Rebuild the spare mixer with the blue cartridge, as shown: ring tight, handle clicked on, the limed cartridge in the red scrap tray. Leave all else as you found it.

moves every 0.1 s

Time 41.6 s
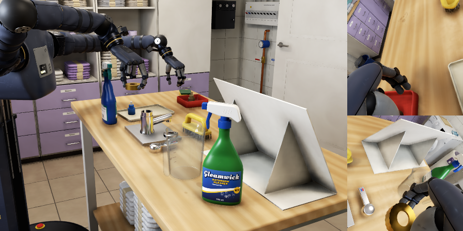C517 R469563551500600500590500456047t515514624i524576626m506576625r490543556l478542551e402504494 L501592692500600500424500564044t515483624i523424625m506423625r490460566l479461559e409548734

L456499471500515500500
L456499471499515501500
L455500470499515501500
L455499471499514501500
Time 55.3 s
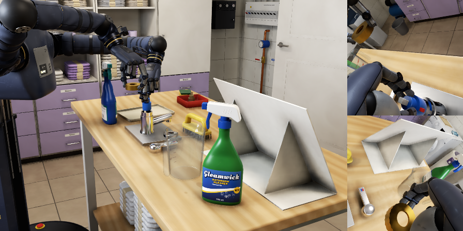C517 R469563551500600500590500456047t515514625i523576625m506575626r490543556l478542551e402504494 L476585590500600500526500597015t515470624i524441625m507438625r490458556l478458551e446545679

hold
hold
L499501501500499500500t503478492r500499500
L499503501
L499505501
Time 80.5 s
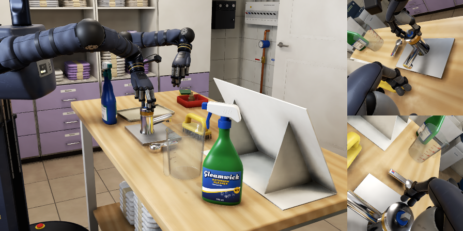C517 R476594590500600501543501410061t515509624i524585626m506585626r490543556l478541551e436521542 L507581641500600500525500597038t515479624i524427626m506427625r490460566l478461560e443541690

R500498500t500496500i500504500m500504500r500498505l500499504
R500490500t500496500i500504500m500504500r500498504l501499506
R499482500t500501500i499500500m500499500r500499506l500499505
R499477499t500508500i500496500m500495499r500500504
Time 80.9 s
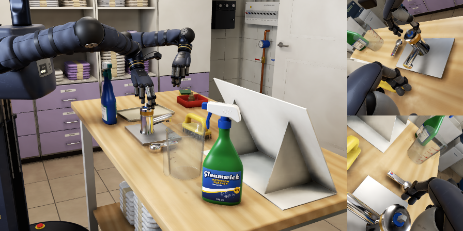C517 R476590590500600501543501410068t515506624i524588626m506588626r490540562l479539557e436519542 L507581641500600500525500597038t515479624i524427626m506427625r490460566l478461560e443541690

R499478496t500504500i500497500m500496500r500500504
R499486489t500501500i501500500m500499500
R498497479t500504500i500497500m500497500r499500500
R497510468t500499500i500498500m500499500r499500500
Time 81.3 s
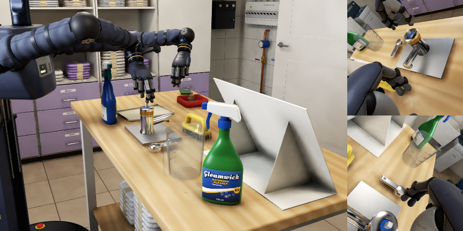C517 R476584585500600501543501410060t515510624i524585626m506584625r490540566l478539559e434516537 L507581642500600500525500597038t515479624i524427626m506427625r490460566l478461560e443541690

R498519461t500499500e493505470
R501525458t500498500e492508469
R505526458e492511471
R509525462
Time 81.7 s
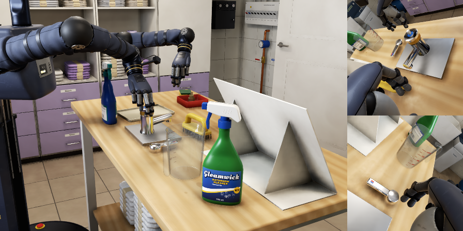C517 R477594568500600501543501410058t515510625i524583626m506583625r490540566l478539559e431519523 L507581641500600500525500597038t515479624i524427626m506427625r490460566l478461560e443541690

R513523466
R514521470
R514520475
R512519480
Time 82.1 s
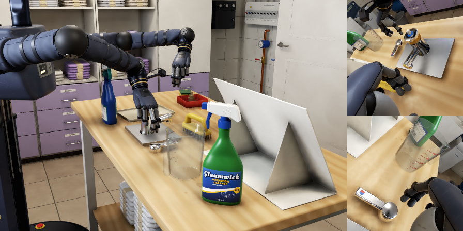C517 R483603554500600501543501410058t515510625i524583626m506583625r490540566l478539559e429525516 L507581641500600500525500597038t515479624i524427626m506427625r490460566l478461560e443541690

R509519485
R506517489e501507499
R503515494
R502512498
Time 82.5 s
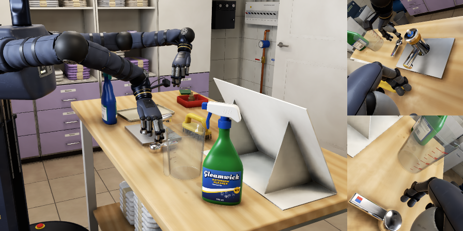C517 R486611549500600501543501410058t515510625i524583626m506583625r490540566l478539559e429529515 L507581641500600500525500597038t515479624i524427626m506427625r490460566l478461560e443541690

R500509499
hold
R499501500
hold
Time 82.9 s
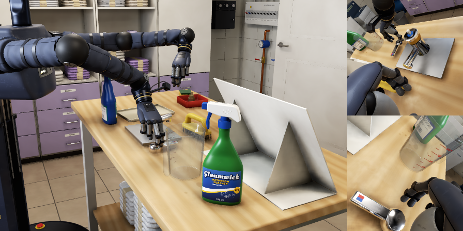C517 R486613549500600501543501410058t515510625i524583626m506583625r490540566l478539559e429531515 L507581641500600500525500597038t515479624i524427626m506427625r490460566l478461560e443541690

hold
R500505501500499500500
R500511501500498500500t501505500i500498500m500497500
R500514501499498500500t500503500i500497500
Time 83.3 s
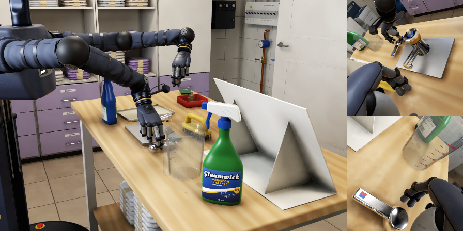C517 R486616549500600500545500411055t515512625i524582626m506582625r490540566l478539559e430532515 L507581641500600500525500597038t515479624i524427626m506427625r490460566l478461560e443541690

R500513501500498500500t500505500i500495500m500495500
R500508501t500504500i500495500m500495500
Rt500504500i500495500m500495500
R500500500t500504500i500494500m500495500
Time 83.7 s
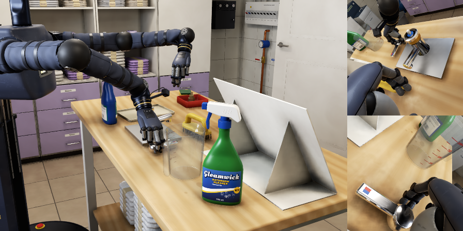C517 R486619550500600500546501411046t515516625i524577626m506576625r490540566l478539559e430534515 L507581641500600500525500597038t515479624i524427626m506427625r490460566l478461560e443541690

Rt500504500i500494500m500495500
Rt500504500i500494500m500495500
Rt500499500i500499500m500498500
Rt500509499i499496499m500497499r500500499
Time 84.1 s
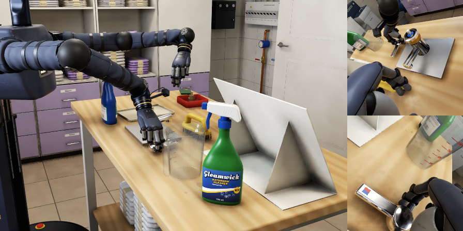C517 R486619550500600501546501411041t515517625i524573626m506572626r490540566l478539559e430534515 L507581641500600500525500597038t515479624i524427626m506427625r490460566l478461560e443541690

Rt501517496i499492498m500493497r500500497l501501498
Rt502524494i499489497m500491496l501501497
R500499500t502522495m500491497r500500497
R500497500t502522495i499488497m500489497r500500497l501501498
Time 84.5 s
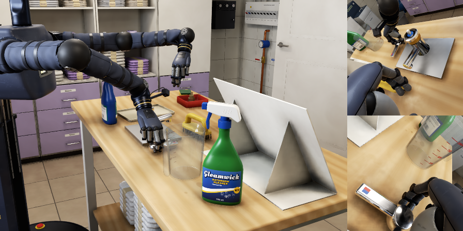C517 R486619550500600501546501411038t515520624i524573625m506572625r490540563l479540557e430534515 L507581641500600500525500597038t515479624i524427626m506427625r490460566l478461560e443541690

R500490500l501501498
R499482502r500500497l500500498
R497474510l500500498e499482503
R495467519r500501497l500500498
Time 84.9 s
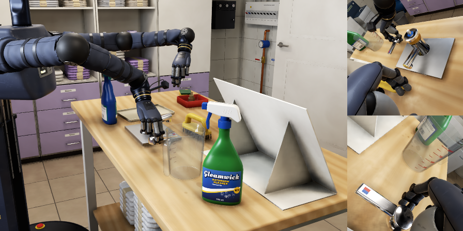C517 R485610552500600501546501411038t515519624i524572625m506572625r490540560l478540554e430530516 L507581641500600500525500597038t515479624i524427626m506427625r490460566l478461560e443541690

R494465528
R492466535r500501498l500501498
R492468537
R492470536500501500500r500501498l500501498e506484524
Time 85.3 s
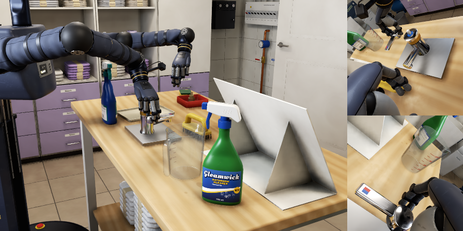C517 R482596567500600500546500411038t515519624i524572625m506572625r490541557l478541552e431523522 L507581641500600500525500597038t515479624i524427626m506427625r490460566l478461560e443541689

R492473533e505485524
R493474530e504487522
R493477527r500502499
R494480525500500500500
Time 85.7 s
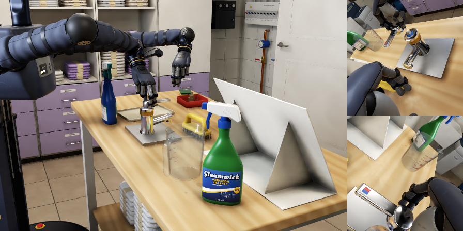C517 R478585580500600500545500411038t515519624i524572625m506572625r490543556l478542551e433517532 L507581641500600500525500597038t515479624i524427626m506427625r490460566l478461560e443541689

R495485522
R496488520
R496495517
R496501513
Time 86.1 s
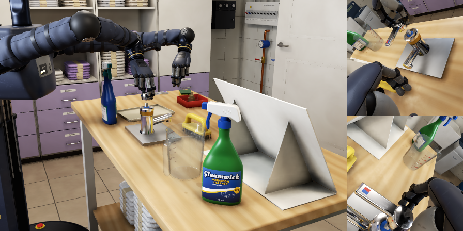C517 R476582588500600500545500411038t515519624i524572625m506572625r490543556l478542551e434515539 L507581641500600500525500597038t515479624i524427626m506427625r490460566l478461560e443541689

R498505507500501500500
R499506503
R500505500
R500502500
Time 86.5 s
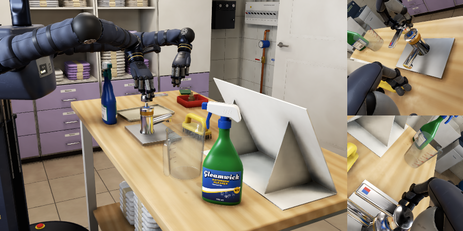C517 R476584590500600500544500410038t515519624i524572625m506572625r490543556l478542551e435516541 L507581641500600500525500597038t515479624i524427626m506427625r490460566l478461560e443541690

hold
hold
R500501500500498500500
R500503500500496500500
R500505500
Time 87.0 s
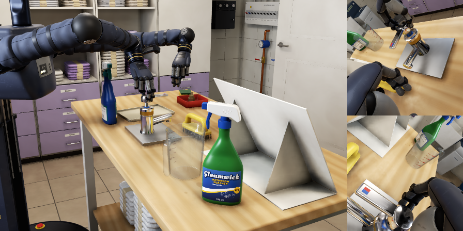C517 R476584590500600500547500412038t515519624i524572625m506572625r490543556l478542551e435517540 L507581641500600500525500597038t515479624i524427626m506427625r490460566l478461560e443541690

R500506500
R500506500
R500505500e500499502
R500504500
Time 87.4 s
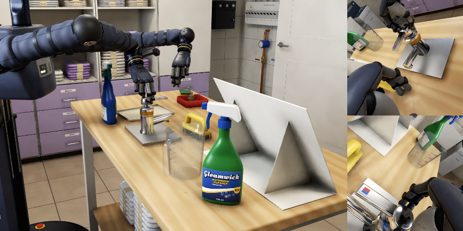C517 R476587590500600500547500412038t515519624i524572625m506571625r490543556l478542551e435518541 L507581641500600500525500597038t515479624i524427626m506427625r490460566l478461560e443541690

hold
hold
Rt503523495i498488498m499490497
Rt504528492i498485497m499487496r500500501
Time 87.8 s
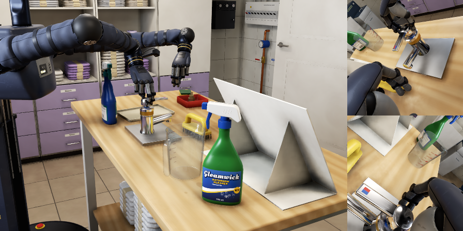C517 R476587590500600500547500412038t515519624i524572625m506572625r490543556l478542551e435517541 L507581641500600500525500597038t515479624i524427626m506427625r490460566l478461560e443541690

R500503500t506544482i497477493m499479492l501500501
R500506500t507552475i497472490m499475489
R500508500t506552474i497471490
R501507500t506553473i496470489m500474488r500500499
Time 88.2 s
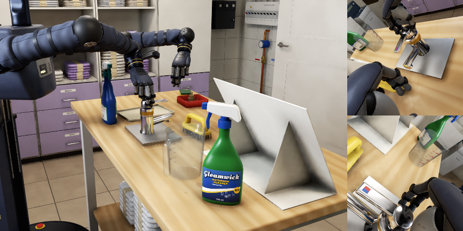C517 R476590590500600500547500412035t516521624i525572625m503570625r490543557l479542552e435519541 L507581641500600500525500597038t515479624i524427626m506427625r490460566l478461560e443541690

R501507500m501475489l500500499
R501509500
R501512500
R500515499
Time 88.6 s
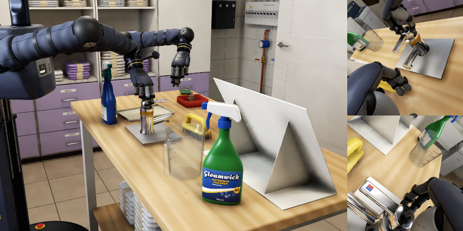C517 R476590590501600500547499412035t515521624i521573625m501569624r490543556l478541551e436519541 L506580642500600500525500597038t515479624i524427626m506427625r490460566l478461560e443541690

R500517499
R501520499
hold
hold
hold
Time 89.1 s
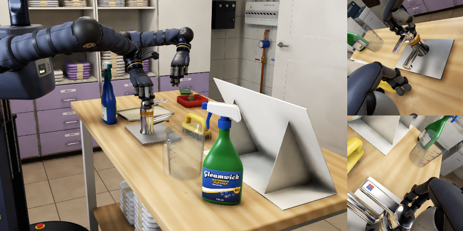C517 R476591590502600500547499412035t516521624i520573625m501569624r490543556l478541551e436520541 L506580642500600500525500597038t515479624i524427626m506427625r490460566l478461560e443541690

R501512500
R500506500
R500503500
R500500500
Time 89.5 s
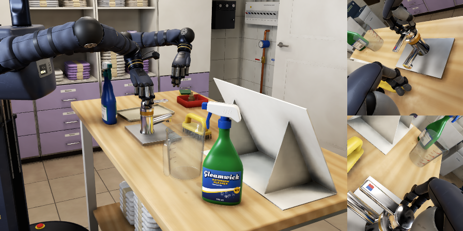C517 R476590590500600500547500412035t516521624i520573625m501569624r490543556l478541551e436519541 L507581641500600500525500597038t515479624i524427626m506427625r490460566l478461560e443541690

R500498500
R500497500
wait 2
Rt502529491i500484496m503487495
Rt500501500i500499500m500499500
Rt500499500i500502500m500501500
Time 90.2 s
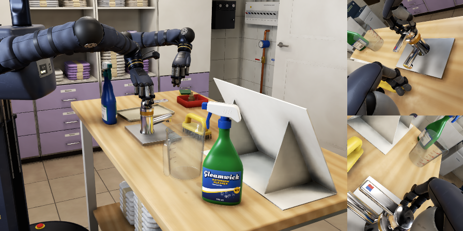C517 R476590590500600500547500412038t516519625i521574625m501570625r490543556l478541551e436519541 L507581641500600500525500597038t515479624i524427626m506427625r490460566l478461560e443541689

Rt500498500i499503500m499502500
Rt500498500i499503500m499503500
Rt500492499i500507500m501507500r500499502l500499501
Rt500495500i502506500m504508500r500497503l501498505
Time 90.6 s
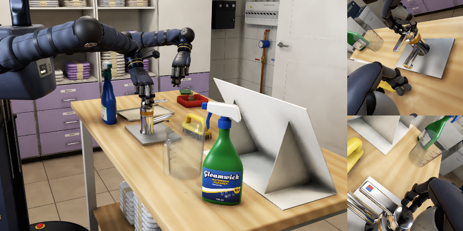C517 R476589590500600500547500412049t515514624i520579626m500575625r490542557l478541551e435519541 L507581641500600500525500597038t515479624i524427626m506427625r490460566l478461560e443541690

Rt500498500i503502500m504505500r500499505l500499504
R500496500t500496500i503505500m504507500r500499503l500499503
R500487500t500497500i502502500m503504500r499501505l500499505
R497477499m502504500r500499505l501499504e495485497
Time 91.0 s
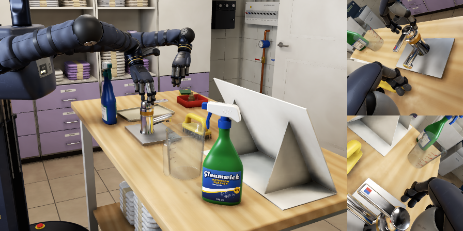C517 R476586590500600500547500412058t515510624i523584626m506583625r490541562l478539557e435518541 L507581641500600500525500597038t515479624i524427626m506427625r490460566l478461560e443541690

R492471498r500499505l501500504e493481495
R484467495e491481490
R474464492e485471487
R469464491e480463488
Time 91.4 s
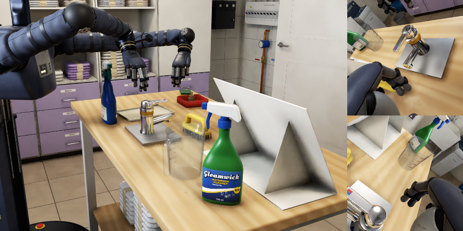C517 R468571587500600500547500412059t515510624i524584626m506583625r490540566l479539560e431508537 L507581641500600500525500597038t515479624i524427626m506427625r490460566l478461560e443541690

R469468491t500501500e477462491
R473473492e476465494
R478478494e478470497
R484483495e482476498
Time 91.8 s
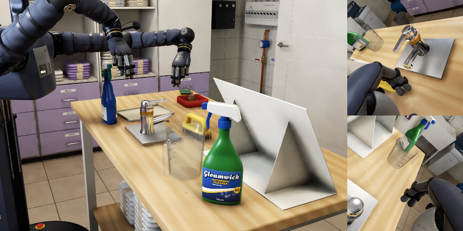C517 R457560584501600500547500412059t515510624i524584626m506583625r490540566l479539560e421493533 L507581641500600500525500597038t515479624i524427626m506427625r490460566l478461560e444541689

R489488496e486483499
R493493498e491490500
hold
hold
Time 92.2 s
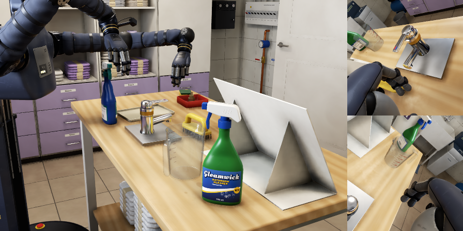C517 R454557583500600500547500412059t515510624i524584626m506583625r490540566l479539560e416488533 L507581641500600500525500597038t515479624i524427626m506427625r490460566l478461560e444541689

hold
hold
hold
hold
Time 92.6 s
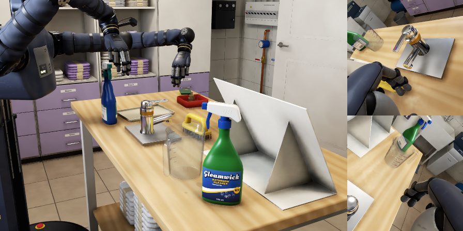C517 R455557583500600500547500412059t515510624i524584626m506583625r490540566l479539560e416488533 L507581641500600500525500597038t515479624i524427626m506427625r490460566l478461560e443541690

hold
hold
hold
hold
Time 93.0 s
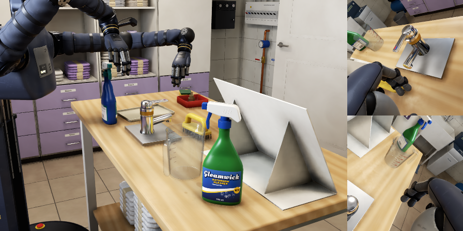C517 R455557583500600500547500412059t515510624i524584626m506583625r490540566l479539560e416488533 L507581641500600500525500597038t515479624i524427626m506427625r490460566l478461560e443541690

done
